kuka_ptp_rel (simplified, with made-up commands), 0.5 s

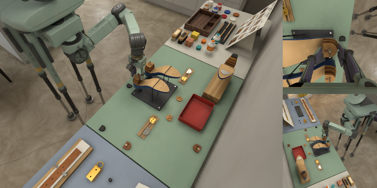R joints -81 106 71 119 66 98 48, 597 116 953, 0 0 -100, -100 0 0, 49. Torso joints 606. Base. Camera 1014 -433 1732, -34 47 -82, 82 58 0

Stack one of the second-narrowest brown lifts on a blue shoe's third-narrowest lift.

PTP_REL {A1 6.93, A2 3.25, A3 -4.05, A4 -5.85, A5 -3.95, A6 4.02, A7 6.12}
GRIP(53.6)
